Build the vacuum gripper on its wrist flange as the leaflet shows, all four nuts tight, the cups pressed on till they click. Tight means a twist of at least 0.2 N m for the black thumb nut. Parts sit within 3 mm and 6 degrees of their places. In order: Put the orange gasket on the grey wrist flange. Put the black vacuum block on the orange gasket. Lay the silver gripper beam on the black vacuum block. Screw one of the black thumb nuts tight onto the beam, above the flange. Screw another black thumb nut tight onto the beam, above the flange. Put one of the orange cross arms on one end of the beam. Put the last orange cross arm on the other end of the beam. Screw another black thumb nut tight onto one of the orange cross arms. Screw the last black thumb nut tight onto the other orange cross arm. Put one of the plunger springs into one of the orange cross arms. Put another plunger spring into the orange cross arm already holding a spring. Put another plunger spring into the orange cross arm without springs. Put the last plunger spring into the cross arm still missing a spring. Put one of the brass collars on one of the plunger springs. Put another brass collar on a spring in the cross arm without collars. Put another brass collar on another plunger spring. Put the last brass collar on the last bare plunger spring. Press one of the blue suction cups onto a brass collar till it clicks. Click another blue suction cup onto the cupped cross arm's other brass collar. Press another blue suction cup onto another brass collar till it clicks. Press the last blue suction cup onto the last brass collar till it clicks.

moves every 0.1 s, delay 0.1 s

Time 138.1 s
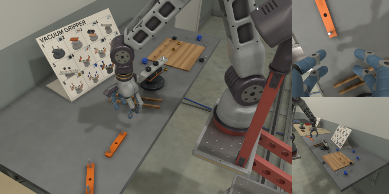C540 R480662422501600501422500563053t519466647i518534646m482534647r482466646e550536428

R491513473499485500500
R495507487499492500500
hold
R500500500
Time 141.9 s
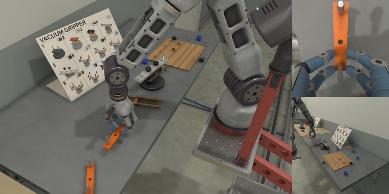C540 R476670410500600500410500543019t519483647i518518646m482517647r482482646e541540423

hold
hold
R504497508499507500500
R508493518499515500500
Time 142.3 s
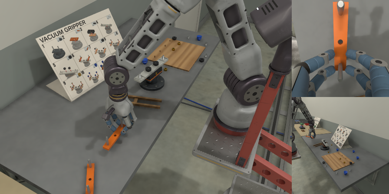C540 R476671410500600500410500543019t519483647i518518646m482517647r482482646e541541423

R512488531500525500500
R516486540500533500500
R520483547500539500500
R522482550500541500500
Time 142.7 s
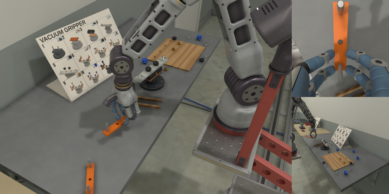C540 R481666422500600499429500570019t519483647i518518646m482517647r482482646e548537428

R521481552501542500500
R521482552501542500500
R521482552500542499500
R521482552500542499500
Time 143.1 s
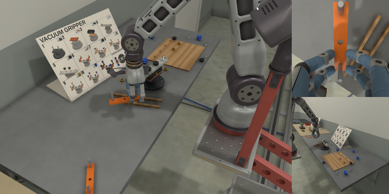C540 R489659443500600499482501598019t519483647i518518646m482517647r482482646e559533435

R520482550501541499500
R519484546501537500500
R514487536501529500500
R509491524501520500500
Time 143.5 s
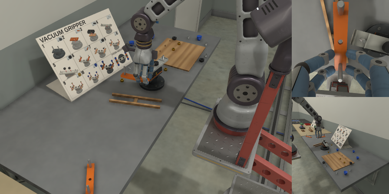C540 R498652464500600499540501592019t519483647i518518646m482517647r482482646e568531439

R504496512501510500500
hold
hold
R500499500
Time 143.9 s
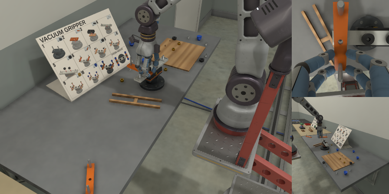C540 R500649471499600499557501582019t519483647i518518646m482517647r482482646e570531440

R500500500
R500503499
R500507498501499499500
R500507499
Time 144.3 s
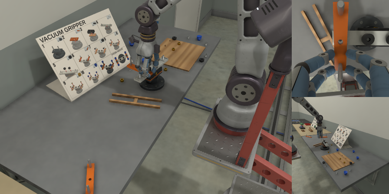C540 R500650471500600499556501583019t519483647i518518646m482517647r482482646e570531440

R500506500500500500500
R500506500
R500506500
R500506500
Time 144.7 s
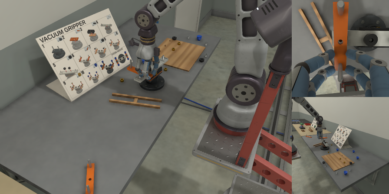C540 R500653471500600500556500583019t519483647i518518646m482517647r482482646e568531441

R500507500
R500509500
R500509500
R500507500
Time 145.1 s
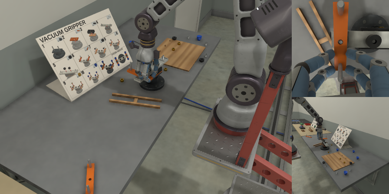C540 R500655470500600500556500583019t519483647i518518646m482517647r482482646e566532442

R500505500
hold
hold
hold
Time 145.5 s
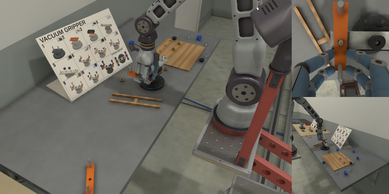C540 R500658470500600500556500583019t519483647i518518646m482517647r482482646e564532443

R500500500500499500500t500505498i500494498m500493498r500507498
Rt500499500i500499500m500499500r500501500
Ri500501500m500501500r500499500
Rt500499500
